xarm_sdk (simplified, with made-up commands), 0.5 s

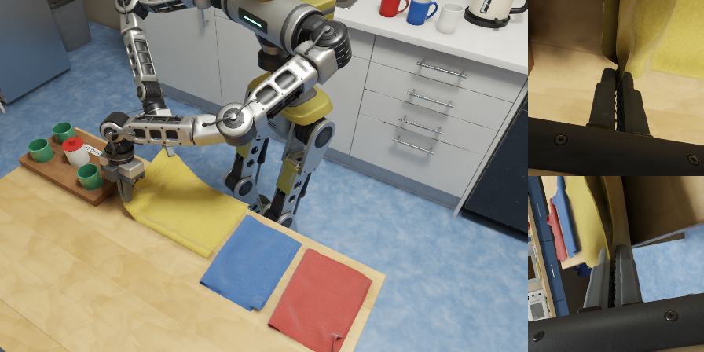R 395 -48 861, 25 84 -49, 16 -53 -83, 3. L 573 25 863, 18 11 -98, -32 95 5, 4. Base. Camera 758 801 1691, -45 -52 -72, -76 65 1
right.set_servo_cartesian([394.9, -47.6, 860.8, -120.4, -15.3, -7.6])
right.set_gripper_position(20)
left.set_servo_cartesian([573.4, 25.4, 863.1, 177.2, 12.1, -162.1])
left.set_gripper_position(30)
base.move(0.0, 0.0, 0.0)

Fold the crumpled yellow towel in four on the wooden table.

right.set_servo_cartesian([382.6, -12.4, 902.8, -135.2, -22.1, -1.7])
right.set_gripper_position(1)
left.set_servo_cartesian([561.9, 57.5, 903.0, 177.9, 12.0, -161.5])
left.set_gripper_position(0)
base.move(0.0, 0.1, 0.0)
